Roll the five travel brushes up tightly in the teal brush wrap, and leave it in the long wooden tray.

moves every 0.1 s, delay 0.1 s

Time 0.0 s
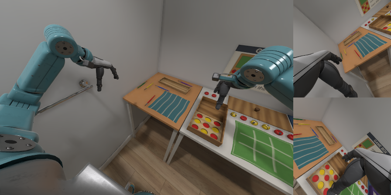C541 R583571336500600500544500590096t515488623i521606624m504606625e612548257 L457563355500600500456500410096t515512623i521394624m504394625e395560307 E527542

hold
B503500496
B509502487
B518503475
B527504462
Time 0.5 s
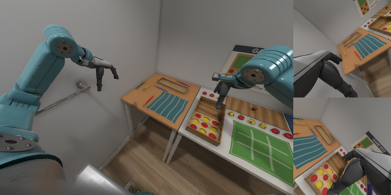C541 R583571336500600500544500590096t515488623i521606624m504606625e613548258 L457563355500600500456500410096t515512623i521394624m504394625e395560308 E527542

B535505451
B542506441
B547507434
B551507429
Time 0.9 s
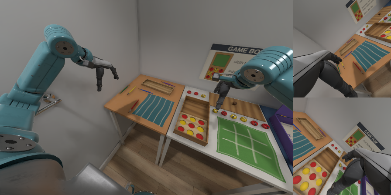C541 R583571336500600500544500590096t515488623i521606624m504606625e613548257 L457563355500600500456500410096t515512623i521394624m504394625e395560307 E527542

B552506426
B553506426
B551506428
B548506432
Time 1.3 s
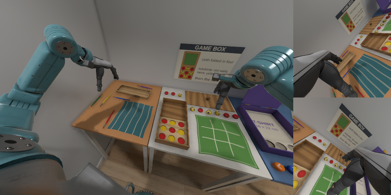C541 R583572336500600500544500590096t515488623i521606624m504606625e612548257 L457563355500600500456500410096t515512623i521394624m504394625e395560307 E527542

B544506438
B539505446
B531504455
B523503467
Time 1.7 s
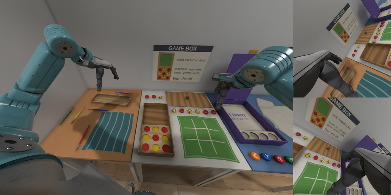C541 R583572336500600500544500590096t515488623i521606624m504606625e612548256 L457564355500600500456500410096t515512623i521394624m504394625e395560307 E527542

B514503480
B505501492
hold
hold
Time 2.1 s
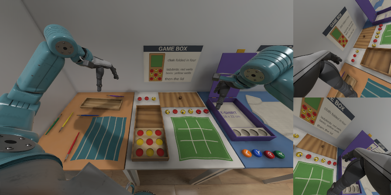C541 R583571336500600500544500590096t515488623i521606624m504606625e612548257 L457563355500600500456500410096t515512623i521394624m504394625e395560307 E527542

hold
hold
hold
hold
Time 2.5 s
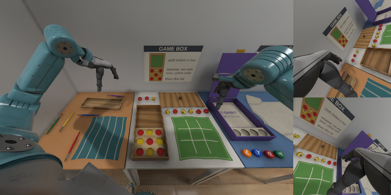C541 R583572336500600500544500590096t515488623i521606624m504606625e612548257 L457563355500600500456500410096t515512623i521394624m504394625e395560307 E527542

hold
Li499500500m500507500
Li497500500m500533494
Li495500500m501555473
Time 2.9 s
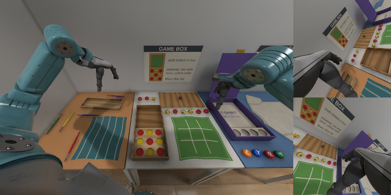C541 R583571336500600500544500590096t515488623i521606624m504606625e612548257 L457563355500600500456500410096t515512623i520394624m504407625e395560307 E527542

Li495500500m502549457
Lm502526462
Lm501508479
Lm500503492
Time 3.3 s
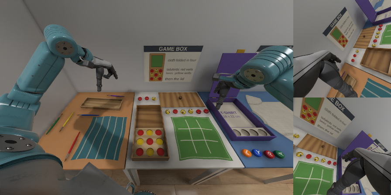C541 R583571336500600500544500590096t515488623i521606624m504606625e612548257 L457563355500600500456500410072t515512623i515395624m506456580e395560307 E527542

Lm500500495
hold
R500501500 L500501500
R500506500e498514503 L500506500e497501499
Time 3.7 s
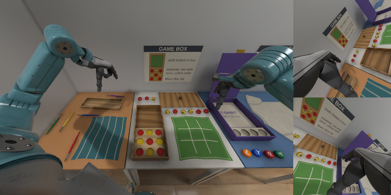C541 R583572336500600500544500590096t515488623i521606624m504606625e612548257 L457563355500600500456500410072t515512623i515395624m506456575e395560307 E527542

R500514501e496530506 L500514501e494505498
R500523501e495540508 L501522501e494511498
R501528501499500500500e495543507 L501526501e495517498
R500528500e496541507 L500527500e497521499
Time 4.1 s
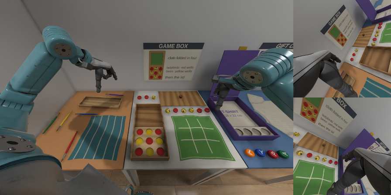C541 R582573334500600499544501590096t515488623i521606624m504606625e609556257 L456565353500600500456500410072t515512623i515395624m506456575e392557304 E527542

R500525500e497538507 L499525500e499523500
R500523500e497536507 L500524500e500523502
R500522500e496536507 L500522500e501523503
R500519500e496534508 L500519500e501522503
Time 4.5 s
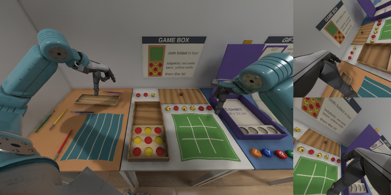C541 R581574330500600499544501590096t515488623i521606624m504606625e606562257 L454565350500600500456500410072t515512623i515395624m506456575e389558301 E527542

R499513499e495531510 L499514499e501518504
R499505499501500500500e494521508
Re496509504
hold
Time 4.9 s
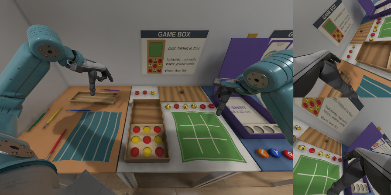C541 R579571328500600500544500590096t515488623i521606624m504606625e603565257 L453562347500600500456500410072t515512623i515395624m506456575e388556299 E527542

hold
hold
hold
hold
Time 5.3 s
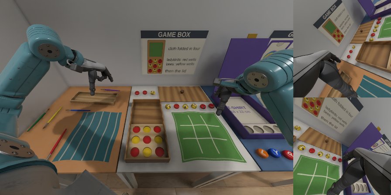C541 R579571328500600500544500590096t515488623i521606624m504606625e603565257 L453563347500600500456500410072t515512623i515395624m506456575e388557299 E527542

hold
E507499
E529497
E561494
E590492
E603490
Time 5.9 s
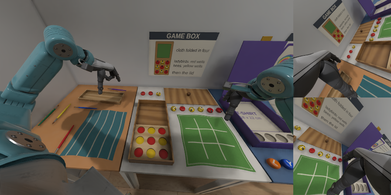C540 R593571315500600500558500582096t515488623i521606624m504606625e606565241 L471563353500600500442500418072t515512623i515395624m506456575e400557316 E536541

E597491
E571493
hold
hold
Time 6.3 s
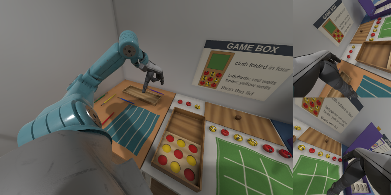C538 R618572274500600500584500554096t515488623i521606624m504606625e602566202 L519564356500600500416500446072t515512623i515395624m506456575e440557349 E558539

hold
hold
hold
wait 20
L499501501i500502501
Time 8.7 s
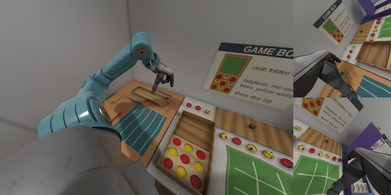C538 R619572270500600500586500551096t515488623i521606624m504606625e600566198 L524564356500600500414500449072t515512623i515395624m506456575e444558351 E560538

L493507507500498500500t500494502i500512502
L486514514501496499500t500489501i500517499
L482518518501495499500t500489501i500513497
L481518518501495499500t500490499i500510489e490527484
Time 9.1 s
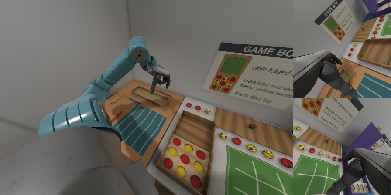C538 R619572270500600500586500551096t515488623i521606624m504606625e600566198 L519569361501600501416501445053t515502625i515412623m506456575e443568347 E560538

L481518518501495500500t500491495i501511484e485519484
L481518518501495500500t500489489i501510487e487518484
L482518519501495499500t500488484i501510494
L483518519502495499500t500490487i501510499
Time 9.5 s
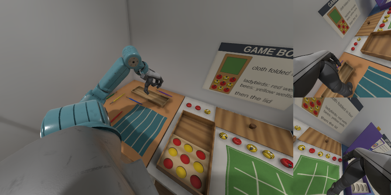C538 R619572270500600500586500551096t515488623i521606624m504606625e601566198 L511576368503600502420503440032t516488614i516425608m506456575e438577340 E560538

L482518518502495500500t501489492i501505499
L482518518501495500500t501491497i501505499
L482518518501495499500t500496499i500503500
L482517518501495499500t500499500
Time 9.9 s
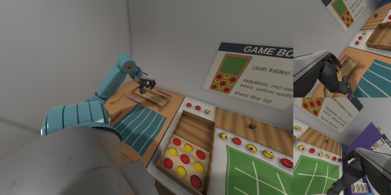C538 R619572270500600500586500551096t515488623i521606624m504606625e600566198 L503584376504600504425505434017t516477606i517433608m506456575e436584333 E560538

L482517518501495499500t501500500
L482517518501495499500t501497500
L482518518501495500500t500499500
L482518518501495500500t500498499i501503498m500500498
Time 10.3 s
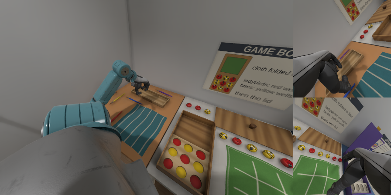C538 R619572270500600500586500551096t515488623i521606624m504606625e600566198 L495591384505600505430507429016t517475606i517433608m506456575e434588327 E560538

L482518518502495499500t500498500i500500499m500500499
L482518519502495499500t500499500i500501500
L482518518501495499500t500497500i500503500m500500498
L482518518501495499500t500497499m500500497
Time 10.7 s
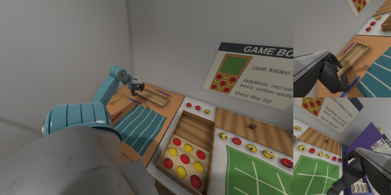C538 R619572270500600500586500551096t515488623i521606624m504606625e600566198 L488599392506600507435509424013t517473606i518435607m506456573e433591323 E560538

L482518518501495499500t500499500i500499500m500500501
L482518518501495499500
L483519517501494499500
L484519516502494499500
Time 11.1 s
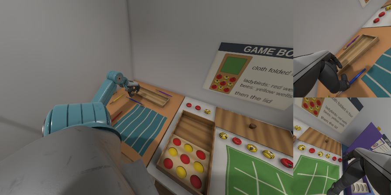C538 R619572270500600500586500551096t515488623i521606624m504606625e600566198 L480607399507599508441511420012t517472606i518434607m506456574e433593320 E560538

L488518513
L492517509
L496516505
L498515502
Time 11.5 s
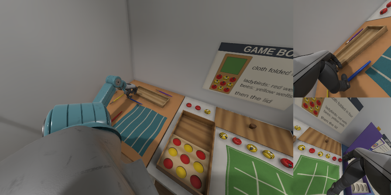C538 R619572270500600500586500551096t515488623i521606624m504606625e600566198 L476614403507599510444512418012t517472606i518434607m506456574e433595318 E560538

L499511500
L500506499
hold
L500501500
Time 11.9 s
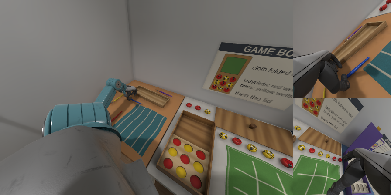C538 R619572270500600500586500551096t515488623i521606624m504606625e600566198 L476617403507599510444512418012t517472606i518434607m506456574e434596317 E560538

hold
L500500500
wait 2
L501506497
L503513494
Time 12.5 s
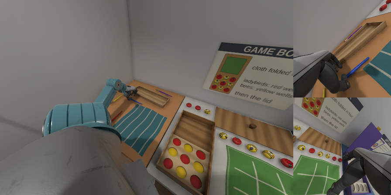C538 R619572270500600500586500551096t515488623i521606624m504606625e600566198 L476618403507599510444512418012t517472606i518434607m506456574e434596316 E560538

L502515495
L501513498
L500510500
L500507500
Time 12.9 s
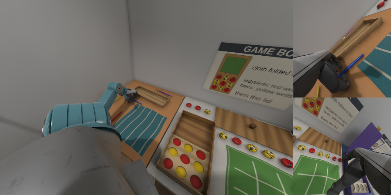C538 R619572270500600500586500551096t515488623i521606624m504606625e600566198 L477623402507599510444512418012t517472606i518434607m506456574e434598314 E560538

L500504500
hold
hold
Lt500496500i500505500
L500502500
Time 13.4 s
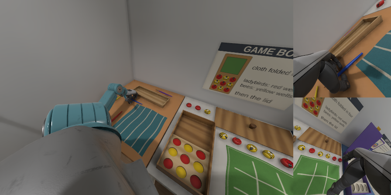C538 R619572270500600500586500551096t515488623i521606624m504606625e600566198 L477624402507599510444512418011t517471606i518435608m506456574e435598314 E560538

Lt501496500i501505500
Li501505500
Lt501498501i501505500
Lt500498501i500505500
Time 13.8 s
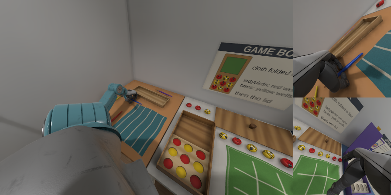C538 R619572270500600500586500551096t515488623i521606624m504606625e600566198 L477624402507599510444512418003t518467606i519441608m506456574e435598314 E560538

Lt500498501i500505500
Lt500497500i500505500
Lt500500499i500501499
Lt501499498i501503497m500500497
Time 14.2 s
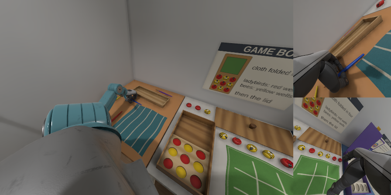C538 R619572270500600500586500551096t515488623i521606624m504606625e600566198 L477624402507599510444512418000t517466606i518444609m506457574e435598314 E560538

hold
Lt501497500i501504499m500500497
Lt500498500m500500497
Lm500500497
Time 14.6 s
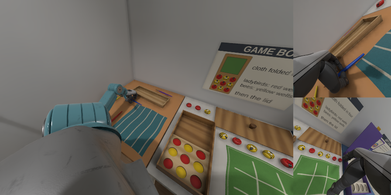C538 R619572270500600500586500551096t515488623i521606624m504606625e600566198 L477625402507599510444512418000t518465606i519445608m506456570e435598314 E560538

Li500503498m500500497
hold
Lm500500497
hold
hold
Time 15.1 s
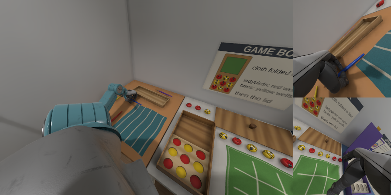C538 R619572270500600500586500551096t515488623i521606624m504606625e600566198 L477625402507599510444512418000t518465606i519445608m506456566e435598314 E560538

hold
L500499500
L500495500
L500492501
